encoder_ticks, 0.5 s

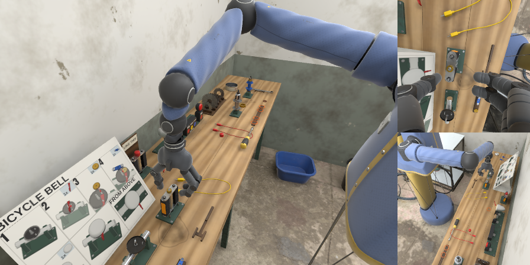R joints 103 6 -110 103 -69 9 -2, 656 144 148, 0 1 -100, -99 -15 0, 66, tips 0 -61 176, 15 28 160, -15 28 160. Torso joints 779. Base. Camera 333 610 736, 39 -75 -54, -88 -47 2
3221,2119,801,3220,1260,2146,2020,66,0,-61,176,15,28,160,-15,28,160,779,0,0,2048

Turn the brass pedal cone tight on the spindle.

3227,2121,789,3192,1267,2158,1926,58,0,-59,177,15,21,160,-15,22,160,779,0,0,2048
